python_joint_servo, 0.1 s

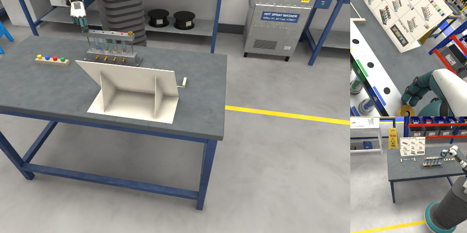R joints 17 31 110 20 -90 22, 493 -384 1043, 0 0 -100, 97 -24 0, 32, tips 15 24 124, 24 69 125, 6 71 125, -10 40 62, -22 40 55. Torso joints 448. Base. Camera 1888 -592 1663, -61 35 -71, 49 87 1
arm.servo_j([0.292, 0.535, 1.928, 0.355, -1.568, 0.378])
arm.gripper.move(0.032)
arm.move_thumb(0.015, 0.024, 0.124)
arm.move_index(0.024, 0.069, 0.125)
arm.move_middle(0.006, 0.071, 0.125)
arm.move_ring(-0.010, 0.040, 0.062)
arm.move_little(-0.022, 0.040, 0.055)
torso.move(0.448)
base.move(0.000, 0.000, 0.000)

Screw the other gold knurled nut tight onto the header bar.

arm.servo_j([0.270, 0.658, 1.920, 0.617, -1.475, 0.197])
arm.gripper.move(0.030)
arm.move_middle(0.006, 0.070, 0.126)
arm.move_ring(-0.010, 0.040, 0.064)
arm.move_little(-0.021, 0.039, 0.059)
